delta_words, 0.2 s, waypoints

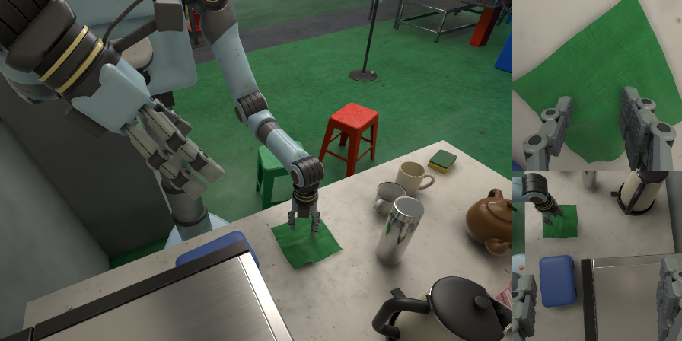R -89 225 284, 51 85 15, 37 -6 -93, 104. L 94 727 534, -1 100 -1, 97 0 -22, 47. Camera 768, -5 67 74, 100 7 0

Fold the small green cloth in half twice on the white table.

R right 0 close 1 L right 3 up 1 near 2 cw 17 tipright 1
